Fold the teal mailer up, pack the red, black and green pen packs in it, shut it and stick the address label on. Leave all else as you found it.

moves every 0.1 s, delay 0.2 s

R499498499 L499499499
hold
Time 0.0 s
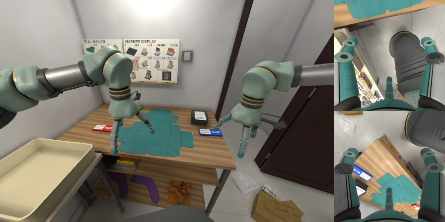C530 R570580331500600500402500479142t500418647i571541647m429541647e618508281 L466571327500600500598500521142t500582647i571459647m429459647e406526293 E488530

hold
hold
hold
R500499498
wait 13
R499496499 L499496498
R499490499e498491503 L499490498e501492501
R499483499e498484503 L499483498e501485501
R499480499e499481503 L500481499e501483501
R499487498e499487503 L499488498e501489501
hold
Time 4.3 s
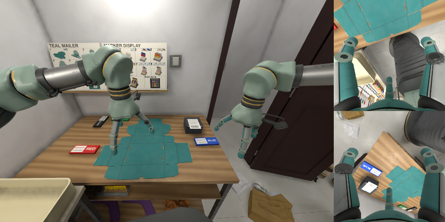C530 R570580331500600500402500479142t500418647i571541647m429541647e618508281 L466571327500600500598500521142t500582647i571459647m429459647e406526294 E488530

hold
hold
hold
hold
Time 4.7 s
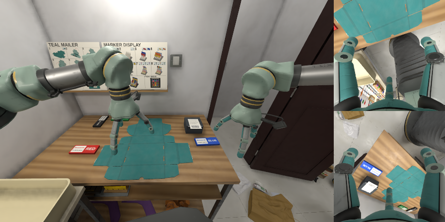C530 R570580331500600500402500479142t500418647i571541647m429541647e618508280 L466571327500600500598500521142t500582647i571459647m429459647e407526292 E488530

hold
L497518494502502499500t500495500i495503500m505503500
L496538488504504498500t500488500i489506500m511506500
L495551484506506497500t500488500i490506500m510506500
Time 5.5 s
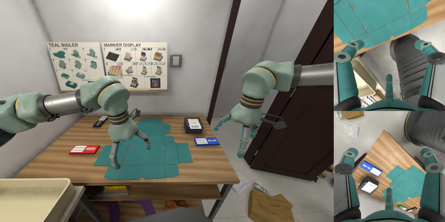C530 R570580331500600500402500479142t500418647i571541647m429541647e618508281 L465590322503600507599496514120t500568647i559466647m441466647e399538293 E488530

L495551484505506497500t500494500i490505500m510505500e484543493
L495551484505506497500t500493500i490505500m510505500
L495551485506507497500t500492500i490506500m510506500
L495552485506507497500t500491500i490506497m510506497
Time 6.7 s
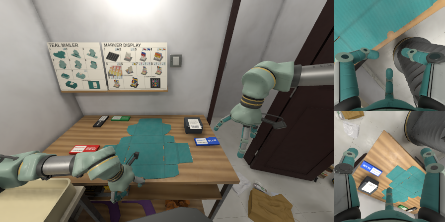C530 R570580331500600500402500479142t500418647i571541647m429541647e618508281 L462631311513597521599488495052t500537639i528484634m472483634e386571285 E488530

L499498499t500500499i501500500m499500500
L499497499t500498498i498502499m502502499
Lt500498496i502499501m498499501
hold
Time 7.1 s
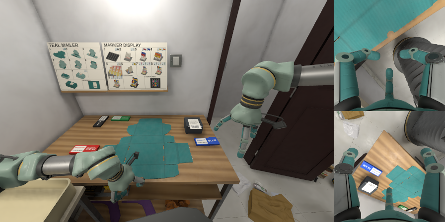C530 R570580331500600500402500479142t500418647i571541647m429541647e618508281 L462631312513597521599488496047t500533636i527485632m473484632e386571285 E488530

Lt500501499
Li501499500m499499500
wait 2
R502498499501501500500
R506498499501502501500
R511498500502504502500
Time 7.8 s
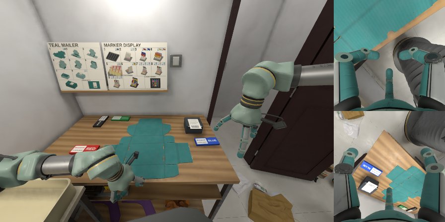C530 R570580331500600500402500479142t500418647i571541647m429541647e618508281 L462630312513597521599488496048t500532633i528484633m472484633e386570285 E488530

R516499500503506504500
R521500500503508505500
R524501500503509506500e519517483
R526503500504510507500e520520481
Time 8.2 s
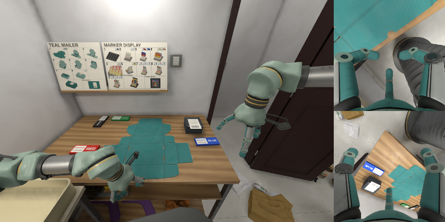C530 R574580332497600502401498483142t500418647i571541647m429541647e622510278 L462630311513597521599488496048t500532633i528484633m472484633e386570285 E488530

R526506500504511508500
R525510500504511509500
R523515501503511510500
R518519502503510511500
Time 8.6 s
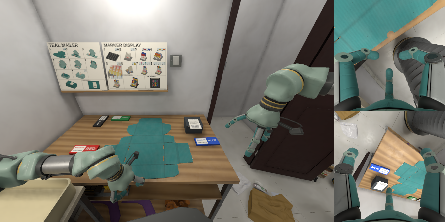C530 R583582332488599508401489496142t500418647i571541647m429541647e630519270 L462630312513597521599488496048t500532633i528484633m472484633e386570285 E488530

R511523503502508512500
R503526505502506513500
R494529508501505513500e510553502
R485529511501503513500e506557510
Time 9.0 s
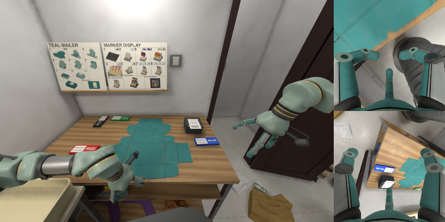C530 R590589334475596514404474508142t500418647i571541647m429541647e639536264 L462630312513597521599488496048t500532633i528484633m472484633e386570285 E488530

R476528513501501512500e499558517
R467526515501498511500e494555525
R459523517501496510500e488550531
R452517519502494509500e482545537
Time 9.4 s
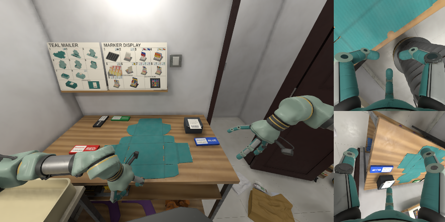C530 R585600339460590516410458511142t500418647i571541647m429541647e641556267 L462630312513597521599488496048t500532633i528484633m472484633e386570285 E488530

R448512519502492508500e478537540
R445507517502491506500e475531541
R445503516503491504500e473523541
R445499514503491503500e472517540
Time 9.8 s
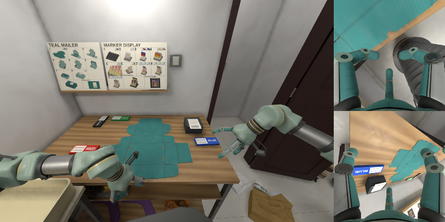C530 R568608346448584514415447505142t500418647i571541647m429541647e635573279 L462630312513597521599488496048t500532633i528484633m472484633e386570285 E488530

R449496512504491502500e472511537
R453494509504492501500e473506534
R458493507504492500500e475502530
R464493505503493499500e477498527
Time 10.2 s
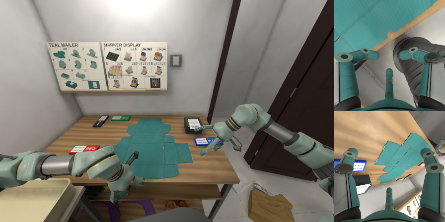C530 R548608351443581510418443493142t500418647i571541647m429541647e625579294 L462630311513597521599488496048t500532633i528484633m472484633e386570285 E488530

R471493503503494499500e480498522
R477494501502496499500e485498516
R485495500502497500500
R492496500
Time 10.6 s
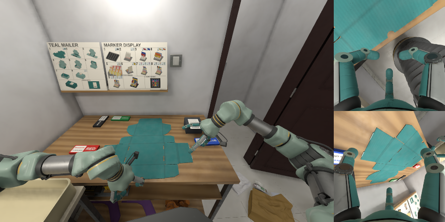C530 R534606354442581508419444482142t500418647i571541647m429541647e617579303 L462630311513597521599488496048t500532633i528484633m472484633e386570285 E488530

hold
hold
hold
hold
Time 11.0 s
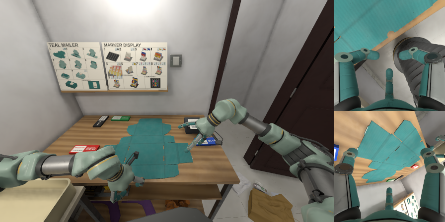C530 R530605354442581508419445479142t500418647i571541647m429541647e615579306 L462630311513597521599488495048t500532633i528484633m472484633e386570285 E488530

hold
R499497498
hold
hold
R499498498
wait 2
R484503509499502493500
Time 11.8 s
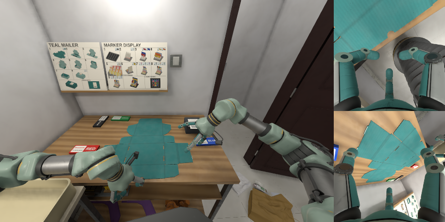C530 R530605354442581508419445479142t500418647i571541647m429541647e615579306 L462630311513597521599488496048t500532633i528484633m472484633e386570285 E488530

R469508519497503487500
R457510526496504482500
R456511527496504481500
R456511526497504481500
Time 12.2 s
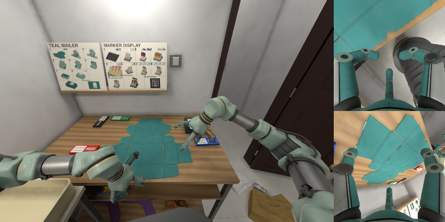C530 R523607359451587507414452483142t500418647i571541647m429541647e608578312 L462630311513597521599488496048t500532633i528484633m472484633e386570285 E488530

R458511526497504482500
R458510526497504482500
R459510526497504482500
R460512525498504483500
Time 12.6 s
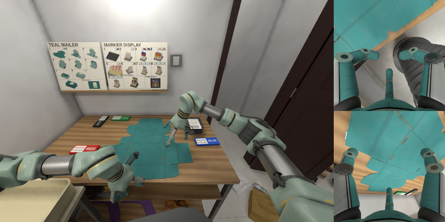C530 R508613369473596504404474489142t500418647i571541647m429541647e584571326 L462630311513597521599488496048t500532633i528484633m472484633e386570285 E488530

R462514523498504484500
R471523517498503488500
R482534511499502492500
R493533505
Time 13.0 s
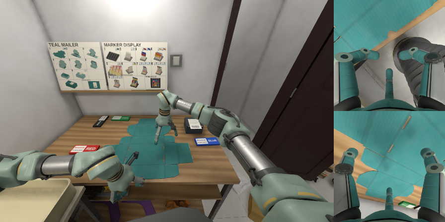C530 R493618378495600500400495494142t500418647i571541647m429541647e554564332 L462630311513597521599488496048t500532633i528484633m472484633e387570284 E488530

R499519501
hold
hold
hold
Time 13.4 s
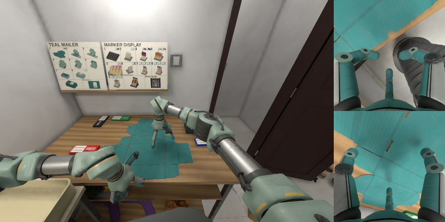C530 R490628380500600499400500496142t500418647i571541647m429541647e541567331 L462630311513597521599488496048t500532633i528484633m472484633e387570284 E488530

hold
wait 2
R502499499
hold
hold
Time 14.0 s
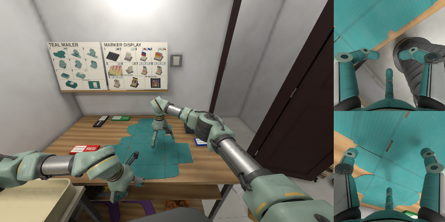C530 R490628380500600500400500496142t500418647i571541647m429541647e541567331 L462630311513597521599488496048t500532633i528484633m472484633e386570284 E488530

R501498498
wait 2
R501511499
R501522499
R501525498
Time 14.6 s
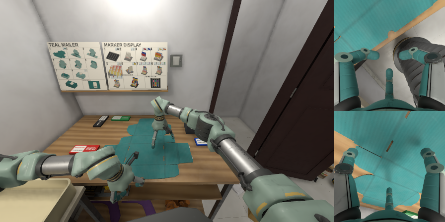C530 R491628380500600500400500496142t500418647i571541647m429541647e542568331 L462630311513597521599488496048t500532633i528484633m472484633e386570284 E488530

R500517498
R501511499
R501509498
R501507498
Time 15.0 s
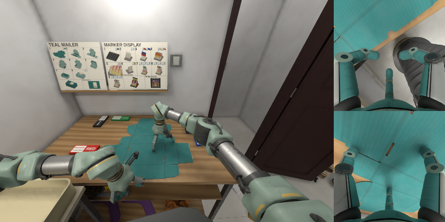C530 R490636380500600500400500496142t500418647i571541647m429541647e541572330 L462630311513597521599488496048t500532633i528484633m472484633e386570284 E488530

R501507497
R498507487
R495507476500501500500 L501501500
R492507467t500502501 L502506498503499498500
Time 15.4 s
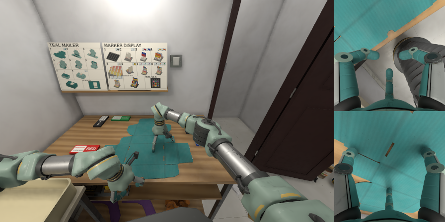C530 R490637381500600500400500496142t500417646i571541646m429541647e540573331 L462630312513597521599488496048t500532633i528484633m472484633e386570285 E488530

R491507464 L502512497506499497500
R491507463500501499500t500504501m503501501 L501510496
R491506465t500504502 L501504498503500499500
R494506475t500505502m504500502 L501500499
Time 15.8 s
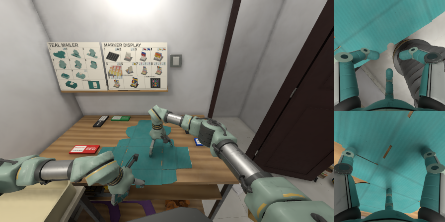C530 R487637371499600500400499497142t500415646i571542646m427541646e545574331 L463633311515596525599485496048t500532633i528484633m472484633e385573284 E488530

R498506487500500500500i500498501
Rt500505502m505500502
hold
Ri500497501m506499502
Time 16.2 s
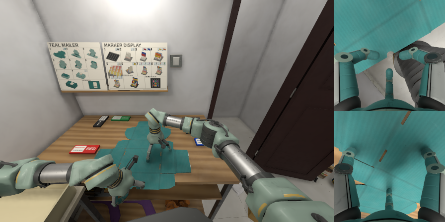C530 R485637364500600500400500498142t500416646i571542646m427542646e548576331 L463634311516595527599485495048t500532633i528484633m472484633e385574283 E488530

Rt500506502
hold
Rm506498501 L501499500
Rt500506502i500496500
hold
Rt500507502m505498502 L501499499
hold
Rt500507503i500496501
Rt500507503
Rm504498503 L499502501501501499500
Rt500508503i499495502 L497508505502503498500
L496516506504504497500
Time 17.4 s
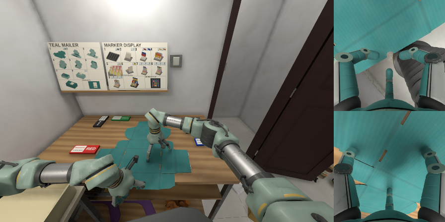C530 R485637364500600500400500498142t500417646i571542646m430541646e548576331 L463634311516595526599485495048t500532633i528484633m472484633e385575283 E488530

R501507496 L498521504506502496500
L499519504505501497500
Rm504497501 L500510507503500498500
L500503514
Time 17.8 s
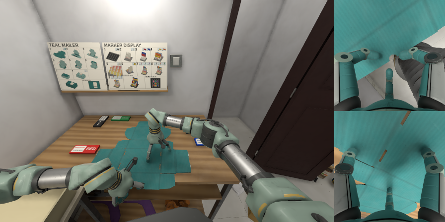C530 R485637364500600500400500498142t500418647i571541647m429541647e548576331 L462639313520593530598482491048t500532633i528484633m472484633e383579279 E488530

Rt500507502 L500501523i501500502
Ri500495500m503498501 L501494524498497501500
L502482519496492503500t500501502i503498503
L503471515495487503500
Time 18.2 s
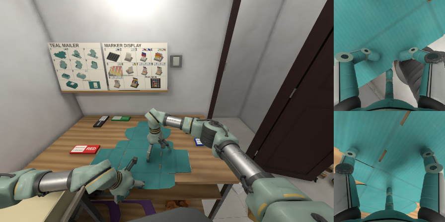C530 R485637364500600500400500498142t500418647i571541647m430541647e548576331 L462641318522592533598480490046t500531631i526485631m472484633e383581279 E488530

Rt500507502i500496501 L501466516494483504500i501499500
L499468521494481503500m504502499
Rm502499501 L498472526496481502500t500500499i499500499m506504497
L497477530499482501500m508505497
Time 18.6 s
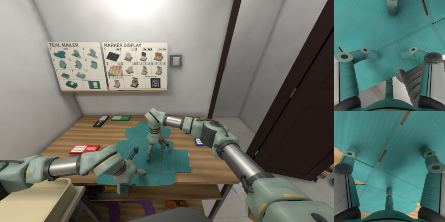C530 R485637364500600500400500498142t500418647i571541646m430541647e548576331 L462634324514594529598483505053t500532633i529484633m467481635e387575285 E488530

L497483533503483500500m510505496
L497489535504484500500m510506496
Rm502499501 L498496534504485500500t500500501m511506496
L498502531504488500500
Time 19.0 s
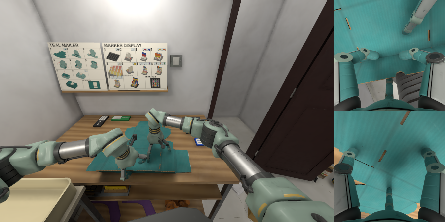C530 R485637364500600500400500498142t500418646i571541646m430541647e548576331 L460626334506595529595485529052t500532632i528483633m467481634e392569290 E488530

L499506528503490500500m510505496
Ri499496501 L499507521502493500500m509505497
Rm502499501 Lt500500499
Ri499497501 L500498497500499500500m504502499
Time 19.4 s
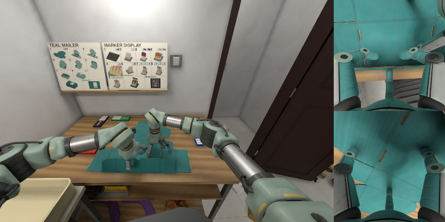C530 R485637364500600500400500498142t500418646i571541646m429541647e548576331 L459626345501594534589483543048t500532633i528483633m473485632e396569293 E488530

Rt500506502m501499501 L500491482499500500500m503502500
L500491469498500500500m502501500
L499496462497500500500m500500501
Rt500505503 L499507462495500500500m498499502
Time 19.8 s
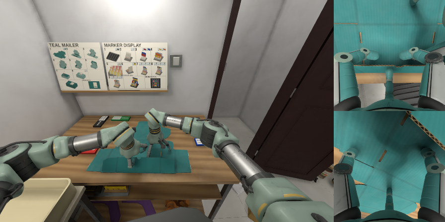C530 R485637364500600500400500498142t500418646i571541646m429541647e548576331 L459626345500594533587484546045t500532632i528483633m477487630e397569293 E488530

L499515465494500500500m497498502
L500517473495500500500m496498502
L501511484497500500500m496498501
hold
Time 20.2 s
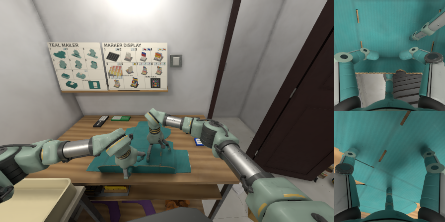C530 R485637364500600500400500498142t500418647i571541647m429541647e548576331 L459628332500596528587486547045t500532632i528483633m477486632e393569291 E488530

Rt500505501 Lm498499500
hold
hold
R507487498500503500500t500509500i492495501m508496500 L500499500502500500500t500495500i495503500m504503500
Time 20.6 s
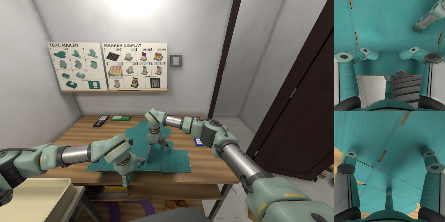C530 R485637364500600500400500498142t500419647i571541647m429541647e548576331 L459631328500597526587487547048t500532632i528483633m473484633e393571290 E488530

R514470500500505501500t500512500i489494500m510494500 L500500500503500500500
R521462506500508507500t500510499 L500500499504501500500e498507497
R524468511499509512500t500507499i492496499m508495499 L500500498505501500500t500496500i496503500m504502500
R523481515499509517500t500505499i491495499m509495499 L500500499505501500500t500494500i496503500m505502500
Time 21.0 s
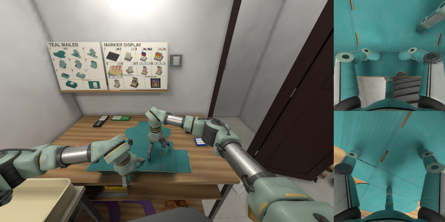C530 R487633363500600500400500501132t500427648i565536648m436537648e550573331 L459631328500596528587486547042t500529632i525485633m475486633e392571289 E488530

R520489516499508518500t500505500i490494500m509495500 L500500500505501500500i496503500
R518494517500508519500t500506500i490494500m510495500 L500501500505501500500i496503500m504502500
R517495517500508519500t500507500i489494500m511494500 L499501499505501500500t500497500i496502500m504503500
R517495517500507519500t500508500i489494500m510494500 L499501499505501500500i496502500m504503500
